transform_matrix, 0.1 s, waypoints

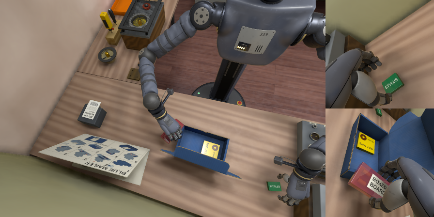R 521 -237 127, 10 -4 -99, 38 92 0, 51, tips 15 16 125, 21 82 125, 4 82 125, -12 82 121, -27 78 109. L 611 293 76, 0 0 -100, -99 -17 0, 66, tips 15 -6 124, 21 -87 125, 4 -87 125, -12 -88 122, -28 -90 109. Base. Camera 716 -125 929, -33 -23 -91, -33 94 -11
right matrix: -0.920 0.380 0.097 0.521 0.377 0.925 -0.044 -0.237 -0.107 -0.004 -0.994 0.127; gripper: 0.051; thumb: 0.015 0.016 0.125; index: 0.021 0.082 0.125; middle: 0.004 0.082 0.125; ring: -0.012 0.082 0.121; little: -0.027 0.078 0.109
left matrix: 0.172 -0.985 -0.001 0.611 -0.985 -0.172 -0.003 0.293 0.003 0.002 -1.000 0.076; gripper: 0.066; thumb: 0.015 -0.006 0.124; index: 0.021 -0.087 0.125; middle: 0.004 -0.087 0.125; ring: -0.012 -0.088 0.122; little: -0.028 -0.090 0.109
base: 0.000 0.000 0.000

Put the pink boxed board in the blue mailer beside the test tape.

right matrix: -0.950 0.296 0.095 0.524 0.295 0.955 -0.029 -0.209 -0.099 0.000 -0.995 0.129; gripper: 0.036; thumb: 0.015 0.029 0.123; index: 0.021 0.074 0.125; middle: 0.004 0.078 0.124; ring: -0.012 0.079 0.121
left matrix: 0.172 -0.985 -0.001 0.611 -0.985 -0.172 -0.003 0.294 0.003 0.002 -1.000 0.076; index: 0.021 -0.088 0.125; ring: -0.012 -0.087 0.122
